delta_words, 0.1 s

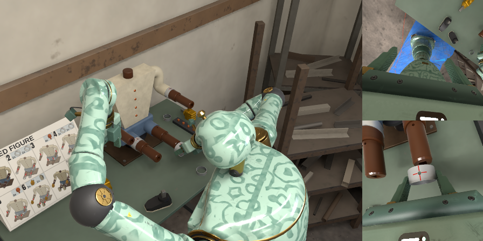R 32 1154 1277, -48 77 43, 71 5 70, 58. L -194 756 805, 0 100 0, 41 0 91, 110. Base. Camera 1268, 1 61 79, 100 -2 0

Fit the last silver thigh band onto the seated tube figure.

R right 5 down 1 away 5 tipaway 3 ccw 2 tipright 1 close 4 L right 0 B500500500
